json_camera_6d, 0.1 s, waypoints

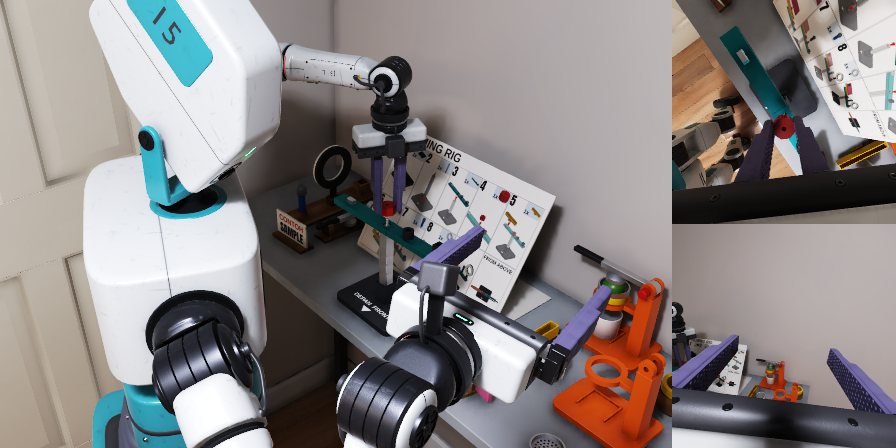R 197 45 747, 61 -36 70, 78 41 -47, 128. L 99 -37 1442, 2 85 53, 97 -15 21, 28. Base. Camera 976, -2 -85 -53
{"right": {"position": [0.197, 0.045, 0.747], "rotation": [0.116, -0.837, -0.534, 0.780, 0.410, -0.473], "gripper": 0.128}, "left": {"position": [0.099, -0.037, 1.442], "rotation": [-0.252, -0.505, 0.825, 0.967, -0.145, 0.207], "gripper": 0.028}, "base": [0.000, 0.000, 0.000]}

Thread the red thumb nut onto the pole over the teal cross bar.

{"right": {"position": [0.198, 0.045, 0.747], "rotation": [0.116, -0.837, -0.535, 0.780, 0.410, -0.473], "gripper": 0.128}, "left": {"position": [0.099, -0.038, 1.442], "rotation": [-0.242, -0.509, 0.826, 0.970, -0.137, 0.199], "gripper": 0.001}, "base": [0.000, 0.000, -0.001]}
